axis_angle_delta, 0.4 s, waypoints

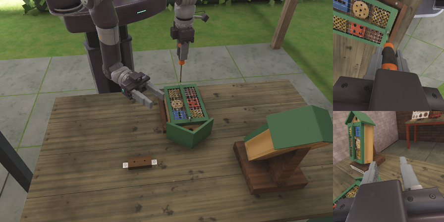R 506 -69 219, 96 26 -5, 26 -97 0, 46. L 355 137 242, -1 0 -100, -97 24 1, 27. Base. Camera 1026 -342 763, -60 36 -71, 52 86 0

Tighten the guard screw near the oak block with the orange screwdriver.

right position: 0.0 0.0 0.0
left position: -0.1 -0.2 0.0; rotation: 0.01 0.00 1.00 50.4; gripper: 1.7
